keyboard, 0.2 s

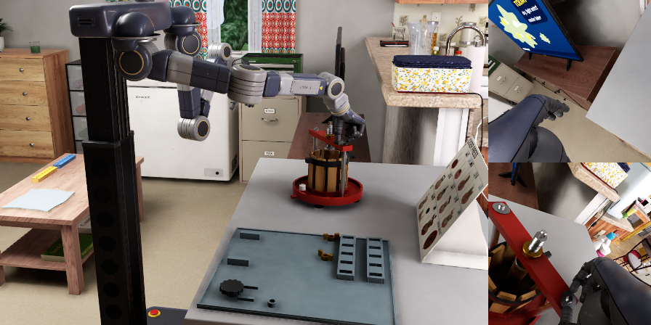R 320 499 1662, 0 100 0, 74 0 68, 12, tips 17 28 107, 18 64 108, 6 44 67, -10 42 60, -21 40 54. L -12 461 2078, -2 100 -9, -63 -9 -77, 96, tips 15 12 123, 21 -106 124, 4 -106 125, -13 -107 122, -28 -104 102. Base. Camera 715, 0 32 95, 100 1 0

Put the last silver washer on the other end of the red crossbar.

R> f1 x1 thumb 0 -1 0 index 0 2 1 middle 0 0 1
